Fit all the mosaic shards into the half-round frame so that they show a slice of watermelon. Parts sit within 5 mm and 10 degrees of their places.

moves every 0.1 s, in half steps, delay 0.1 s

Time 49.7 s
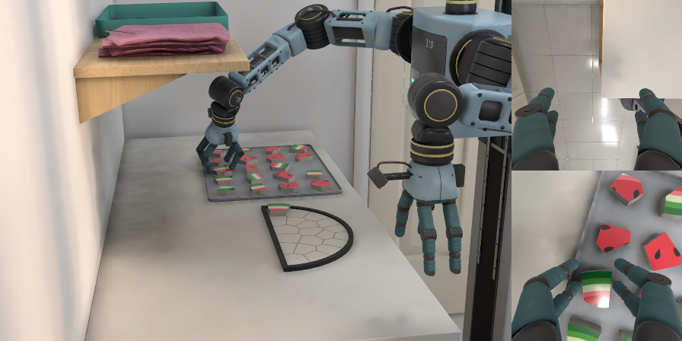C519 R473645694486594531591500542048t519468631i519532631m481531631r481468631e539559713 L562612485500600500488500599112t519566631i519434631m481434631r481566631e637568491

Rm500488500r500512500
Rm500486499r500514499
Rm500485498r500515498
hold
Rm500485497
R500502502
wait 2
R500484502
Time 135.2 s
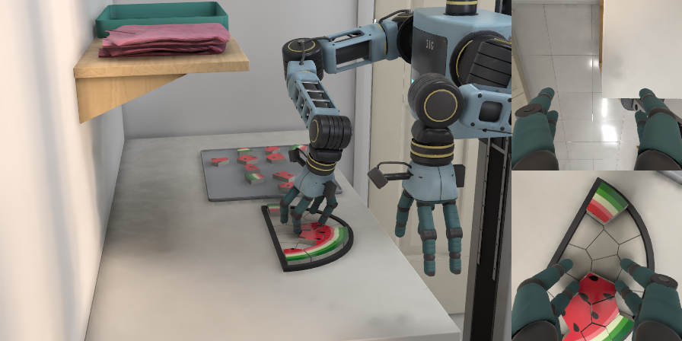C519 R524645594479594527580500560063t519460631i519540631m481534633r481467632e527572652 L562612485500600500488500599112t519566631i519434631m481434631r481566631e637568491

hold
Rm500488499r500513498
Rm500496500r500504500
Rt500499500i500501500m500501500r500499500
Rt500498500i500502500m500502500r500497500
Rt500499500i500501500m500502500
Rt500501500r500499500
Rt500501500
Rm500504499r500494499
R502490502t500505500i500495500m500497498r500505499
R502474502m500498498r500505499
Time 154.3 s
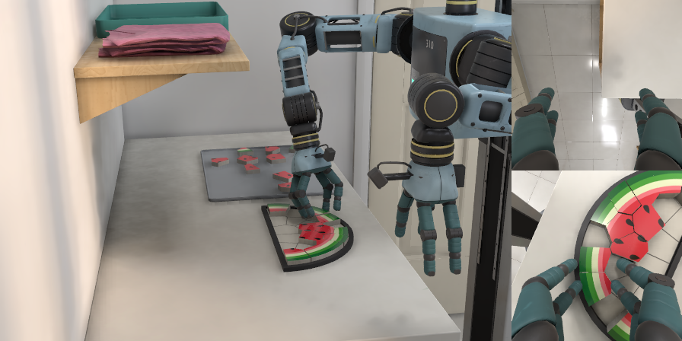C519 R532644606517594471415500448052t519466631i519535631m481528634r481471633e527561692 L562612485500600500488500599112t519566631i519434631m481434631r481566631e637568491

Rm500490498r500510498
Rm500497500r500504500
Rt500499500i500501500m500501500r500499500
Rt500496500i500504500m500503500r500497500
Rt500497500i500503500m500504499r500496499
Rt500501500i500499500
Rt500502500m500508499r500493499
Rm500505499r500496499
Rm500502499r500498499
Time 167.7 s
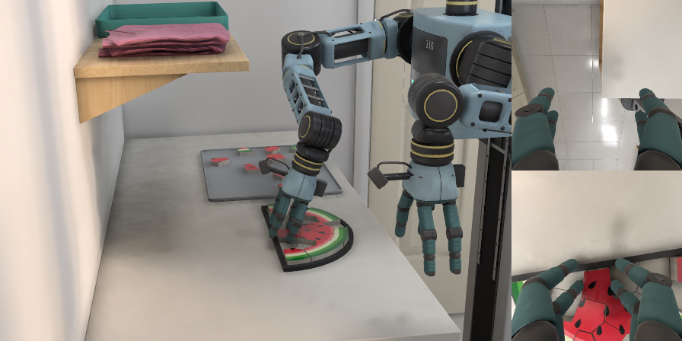C519 R511645582465594501503500600050t519467631i519533631m481528633r481473633e526568653 L562612485500600500488500599112t519566631i519434631m481434631r481566631e637568491

R500500502
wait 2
Rm500493499r500507499
Rm500499500r500499500
Rt500498500i500502500m500502500r500498500
Rt500497500i500503500m500504500r500496500
Rt500499500i500501500
Rt500502500i500499500
Rm500502499r500498499
Ri500499500
R502490502t500505501i500495500m500497498r500503498
R502474502t500502500i500495499m500492497r500508497
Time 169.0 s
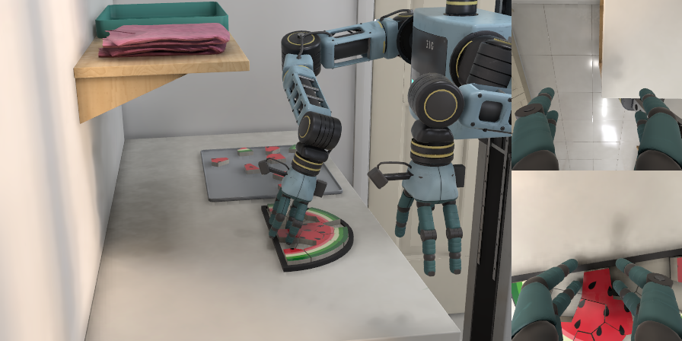C519 R511645582465594501503500600049t519468631i519533631m481532633r481468633e526568653 L562612485500600500488500599112t519566631i519434631m481434631r481566631e637568491

R501458514500504500500t500509498i500484496m500480494r500520494
R501450536500510500500t500503499i500495499m500494498r500506498
R502456573500518500500t500501501i500500501m500504501r500496501
R504468613500528500500t500498501i500505502
R505482644500536500500
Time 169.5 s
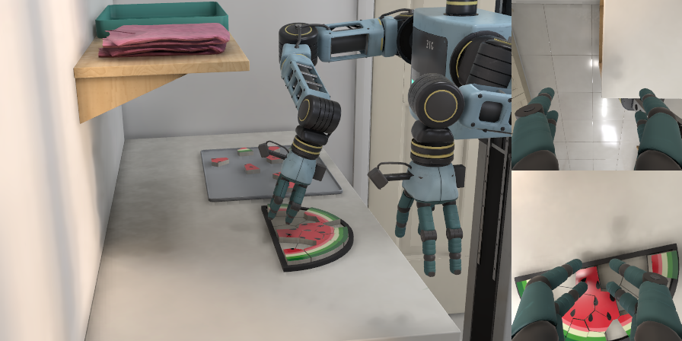C519 R511636591465594503512501599038t519472631i519527631m481525631r481475631e524562663 L562612485500600500488500599112t519566631i519434631m481434631r481566631e637568491

R506492658502542500500
R507498664502544500500e510484624
R507500664502544500500e522482626
R507500664502542498500
R507500664502542498500
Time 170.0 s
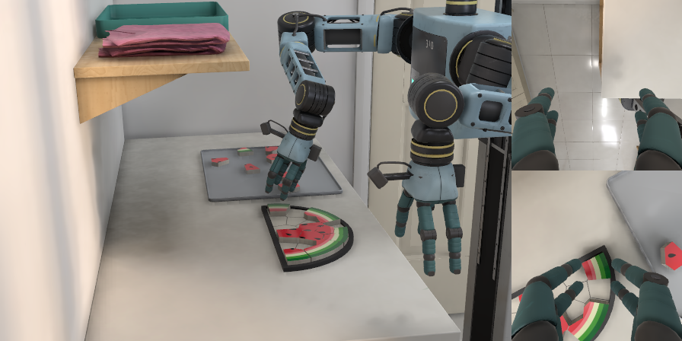C519 R512635621467594512537501593040t519472631i519528631m481528631r481472631e525560684 L562612485500600500488500599112t519566631i519434631m481434631r481566631e637568491

R505500664502542498500
R506502666502544500500
R508502666502544500500
R508502666502544500500
R507502651502540500500
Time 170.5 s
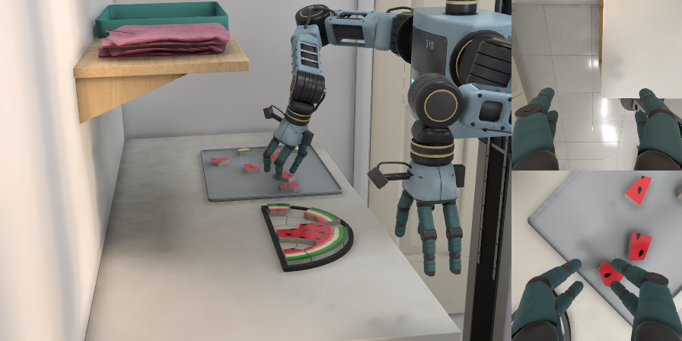C519 R513635655473594521563501577040t519472631i519528631m481528631r481472631e539559712 L562612485500600500488500599112t519566631i519434631m481434631r481566631e637568491

R507506629502534500500
R505512597502526500500
R504518564502516500500
R503520538502510500500
R501518518
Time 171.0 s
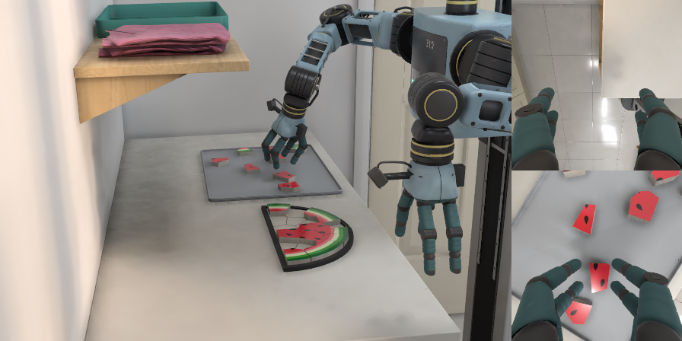C519 R514637677478594526578501563040t519472631i519528631m481528631r481472631e556560728 L562612485500600500488500599112t519566631i519434631m481434631r481566631e637568491

R502512508
Re493494497
hold
hold
hold
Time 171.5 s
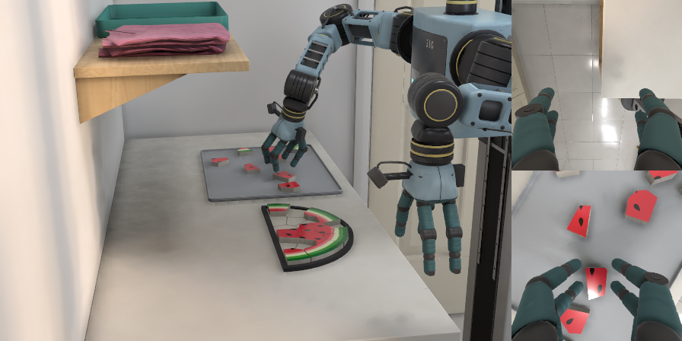C519 R514639679479594527579500562040t519472631i519528631m481528631r481472631e557560728 L562612485500600500488500599112t519566631i519434631m481434631r481566631e637568491

hold
R500512502
R498524502500498498500
R498530502
R500528502
R500520500
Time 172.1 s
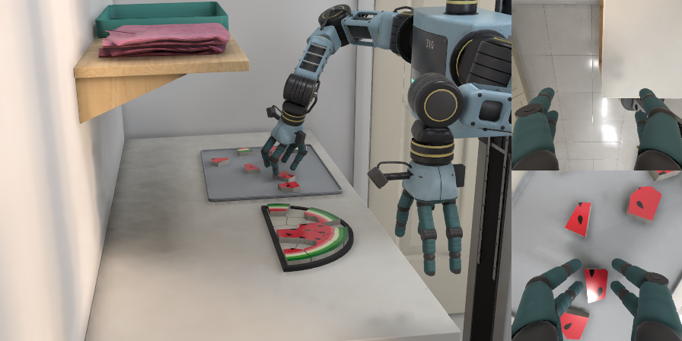C519 R514643679479594527578500562040t519472631i519528631m481528631r481472631e555561727 L562612485500600500488500599112t519566631i519434631m481434631r481566631e637568491

R502512502
hold
hold
hold
Rm500493500r500508500
Rm500489501r500511501
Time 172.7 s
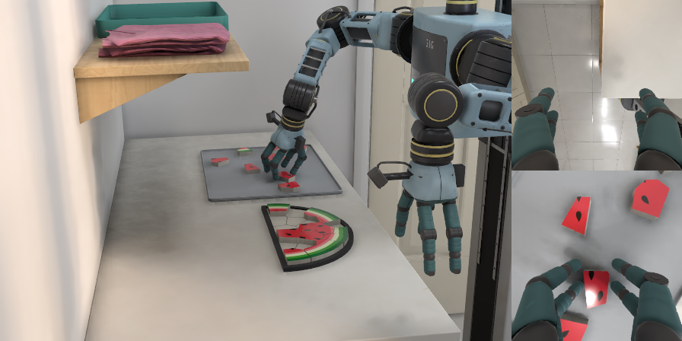C519 R514645679479594527578500562040t519472631i519528631m481528631r481472631e555562727 L562612485500600500488500599112t519566631i519434631m481434631r481566631e637568491

Rm500489501r500511501
Rm500489500r500511500
Rm500487499r500513499
Rm500486498r500514498
Rr500514497
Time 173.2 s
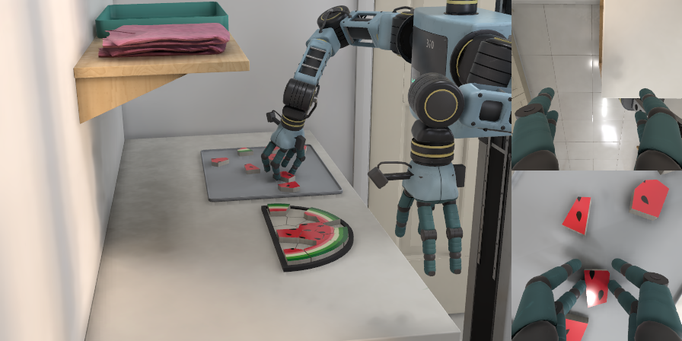C519 R514645679479594526578500562040t519472631i519528631m481524634r481477634e555562727 L562612485500600500488500599112t519566631i519434631m481434631r481566631e637568491

Rm500485497
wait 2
R500484502
R502464498
R500446478500506500500
R500442449500514500500
R496454407500524500500
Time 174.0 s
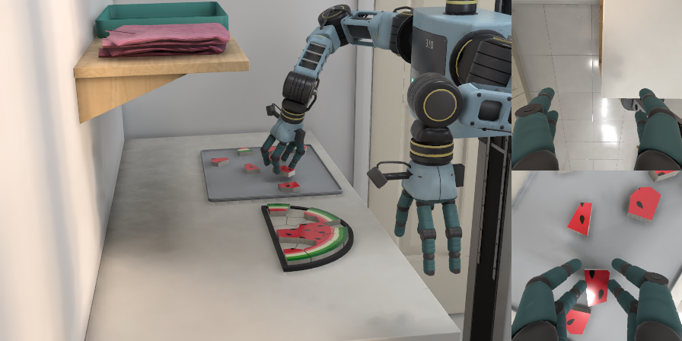C519 R514639677480594527579500561040t519472631i519528631m481523635r481477634e556560728 L562612486500600500488500599112t519566631i519434631m481434631r481566631e637568491

R494470373500534500500e386484396
R493486349500540500500
R494494340500542500500
R495498338498542498500
R495498338498542498500
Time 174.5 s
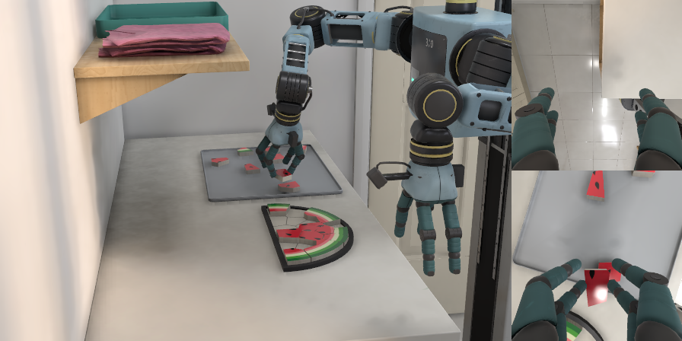C519 R512634650487594532592499539040t519472631i519528631m481523635r481477634e535558707 L562612485500600500488500599112t519566631i519434631m481434631r481566631e637567491

R495500338496542501500
R494500342496542501500e466520344
R496506362496536501500
R497514389498530500500
R498524425498520500500
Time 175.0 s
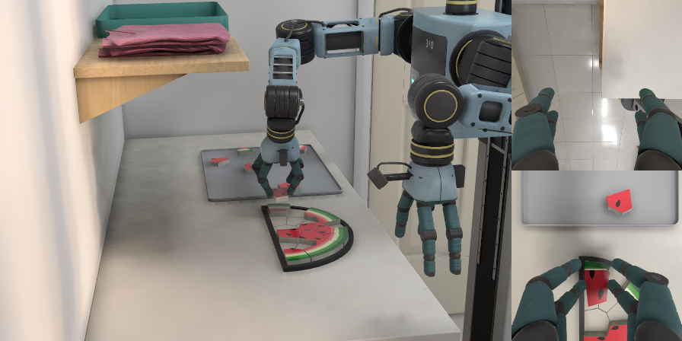C519 R511635617498594533599499511040t519472631i519528631m481523635r481477634e524563675 L562612485500600500488500599112t519566631i519434631m481434631r481566631e637568491

R498530456498512500500
R498528480
R499522494
R500514500
R500508502498500502500
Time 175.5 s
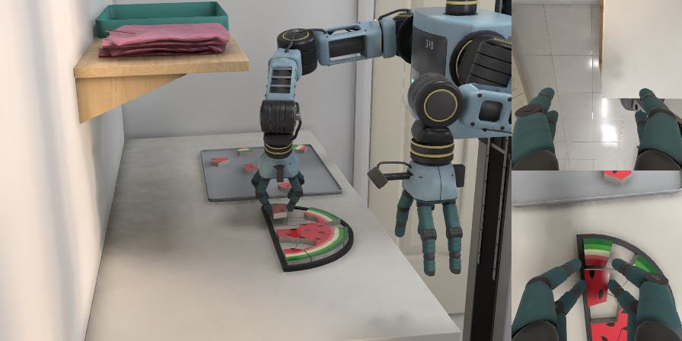C519 R510640609500594533600499503040t519472631i519528631m481523635r481477634e524567663 L562612485500600500488500599112t519566631i519434631m481434631r481566631e637568491

hold
hold
hold
R503502504496502501500
R505504503496502499500
R505510503496502499500
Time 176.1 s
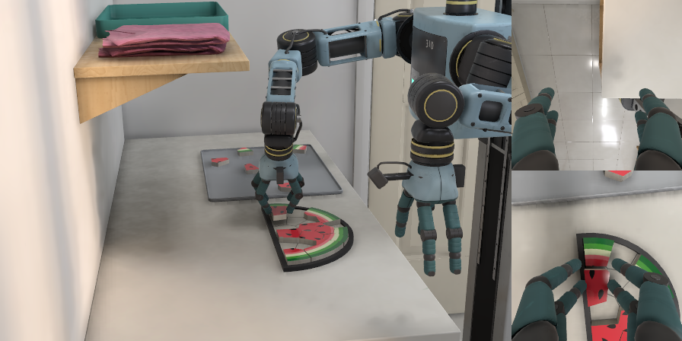C519 R510641609500595532600500503040t519472631i519528631m481523635r481477634e524568664 L562612485500600500488500599112t519566631i519434631m481434631r481566631e637568491

R502514502
R500516502
R499512504
R497506507
R497502507
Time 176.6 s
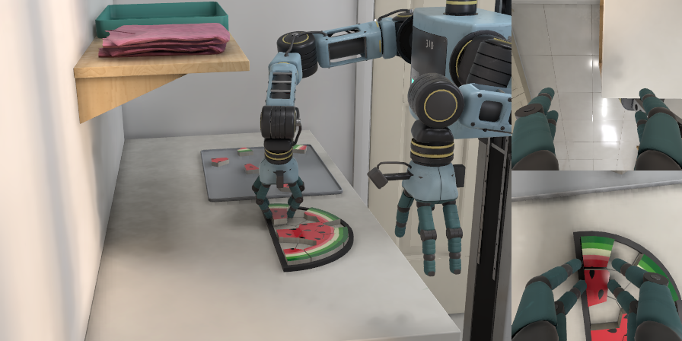C519 R510644609500595531600499502040t519472631i519528631m481523635r481478634e524569664 L562612485500600500488500599112t519566631i519434631m481434631r481566631e637568491

hold
hold
hold
Rm500489498r500510498
R501500504m500496499r500503499
Rt500499500i500501500m500501500r500499500
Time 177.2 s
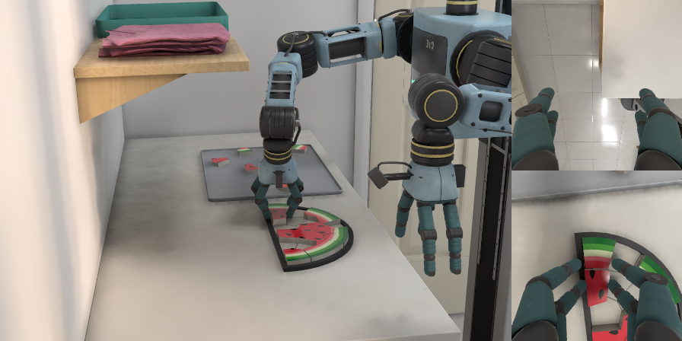C519 R510644609500595530600499502040t519472631i519528631m481524635r481478634e524569665 L562612485500600500488500599112t519566631i519434631m481434631r481566631e637568491

Rt500496500i500504500m500503499r500496500
Rt500495500i500505500m500504499r500495500
Rt500499500i500501500
Rt500503500i500498500r500496500
Rm500504498r500493498
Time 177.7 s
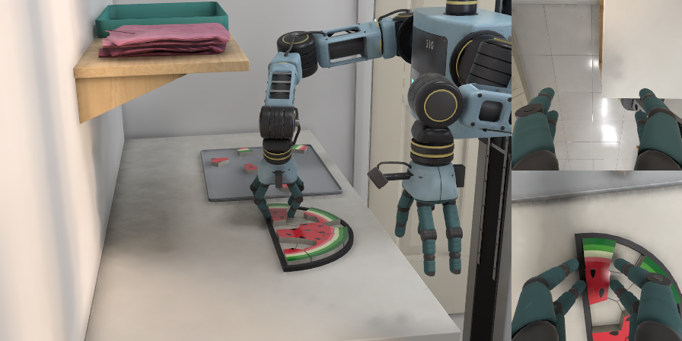C519 R510644610500595530600499502047t519468631i519532631m481528634r481475634e524569665 L562612485500600500488500599112t519566631i519434631m481434631r481566631e637568491

Rm500504498
Rm500502498r500497498
Rm500499498r500500499
Rr500502499
Rm500498499
hold
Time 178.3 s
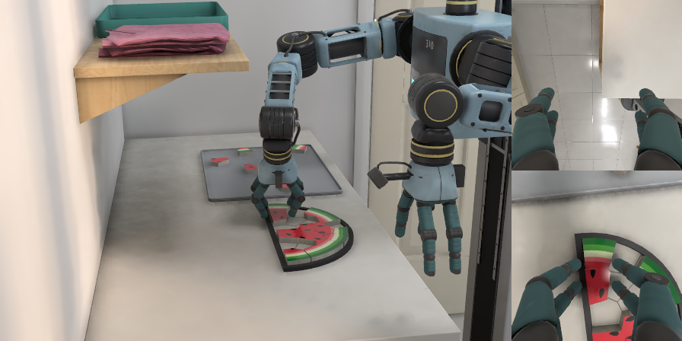C519 R510644610500595531600499502041t519471631i519529631m481529631r481471631e524569665 L562612485500600500488500599112t519566631i519434631m481434631r481566631e637568491

Rm500499500
Rr500501500
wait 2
R502482502t500503500i500495499m500495499r500505499
R501466506t500510498i500483496m500484496r500516496
R496454523500498500500t500504500i500493499m500493499r500507499
R491456549500496500500t500512497i500483495m500483495r500517495
R484468585502492500500t500496501i500507502m500506502r500493502
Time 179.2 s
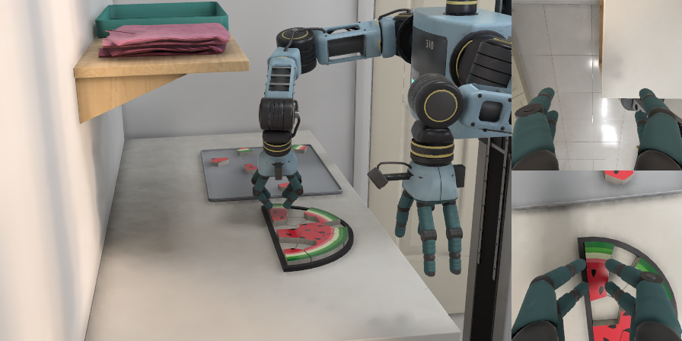C519 R510639611500595531600499503025t519478630i519519629m481519629r481481629e524567666 L562612485500600500488500599112t519566631i519434631m481434631r481566631e637568491

R478480616502488500500r500492502
R476490637502486500500
R473494646502484502500m500506501
R476498647502484502500i500502500
R474498648502484502500
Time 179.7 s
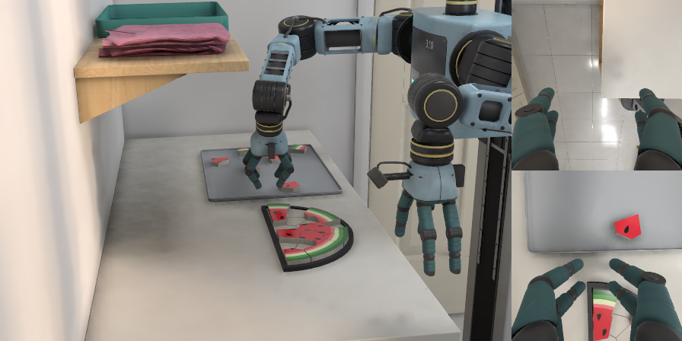C519 R504635636496595531599500512034t519474631i519525631m481525631r481475631e526562687 L562612485500600500488500599112t519566631i519434631m481434631r481566631e637568491

R474500648504486499500
R474500648504486499500
R474500648504486501500
R473500646502484502500e568490589
R473500646502484502500e570492578
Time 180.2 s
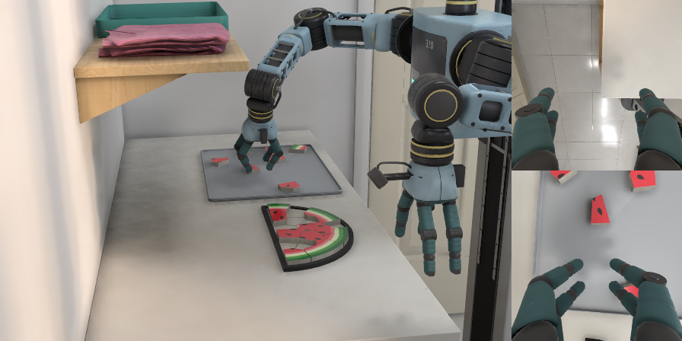C519 R498635667493595532597500523035t519474631i519526631m481526631r481474631e537560711 L562612485500600500488500599112t519566631i519434631m481434631r481566631e637568491

R475500643502484502500e571496570
R478502627502488502500e562500555
R483508603502490502500e546504540
R487514570502494502500e529504521
R492520544502496502500
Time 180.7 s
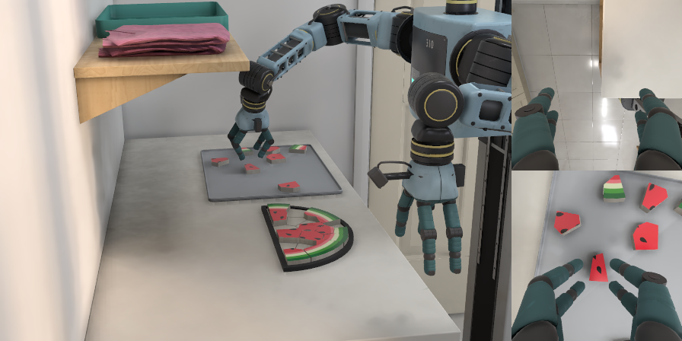C519 R493636693489594531595500532035t519474631i519526631m481526631r481474631e551559725 L562612486500600500488500599112t519566631i519434631m481434631r481566631e637568491

R498520521
R500516510
R500510502
hold
hold
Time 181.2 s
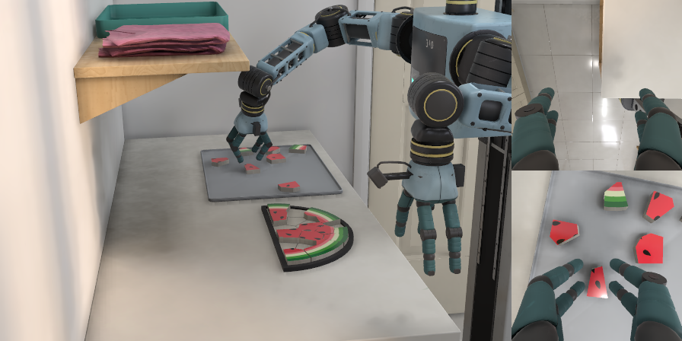C519 R492640697488594532594500533035t519474631i519526631m481526631r481474631e553560726 L562612485500600500488500599112t519566631i519434631m481434631r481566631e637568491

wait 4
R502500500
hold
hold
R504510501500498500500
R504522501
R504528501
R502526502
